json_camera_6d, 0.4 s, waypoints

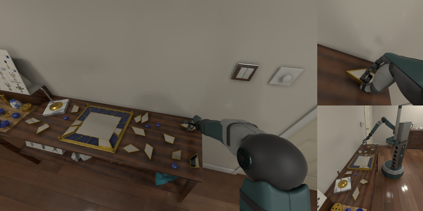R 204 135 835, -29 55 78, 46 -64 62, 26, tips 15 18 124, 16 74 125, 7 45 63. Base. Head 57 46. Camera 1514, 0 -70 -72
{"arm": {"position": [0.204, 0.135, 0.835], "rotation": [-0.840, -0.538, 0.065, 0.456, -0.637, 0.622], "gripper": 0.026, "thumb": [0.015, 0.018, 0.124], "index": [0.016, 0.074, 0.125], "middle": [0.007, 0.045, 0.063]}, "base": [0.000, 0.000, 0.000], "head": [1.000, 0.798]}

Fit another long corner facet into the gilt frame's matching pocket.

{"arm": {"position": [0.166, 0.118, 0.794], "rotation": [-0.857, -0.515, 0.026, 0.413, -0.655, 0.633], "gripper": 0.012, "thumb": [0.016, 0.028, 0.123], "index": [0.017, 0.063, 0.123], "middle": [0.007, 0.045, 0.063]}, "base": [0.000, 0.000, 0.001], "head": [0.999, 0.798]}
